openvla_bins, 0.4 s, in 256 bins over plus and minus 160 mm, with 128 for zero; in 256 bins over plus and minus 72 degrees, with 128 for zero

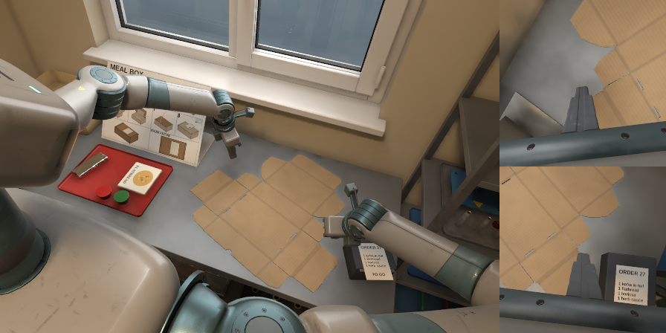R 244 194 980, -5 31 95, 100 4 4, 0. L -61 -43 1223, 10 53 84, 39 76 -52, 0. Base. Camera 968, 5 -68 -73

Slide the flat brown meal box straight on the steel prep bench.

132 132 165 100 151 167 1 132 141 133 116 101 110 0 128 128 128
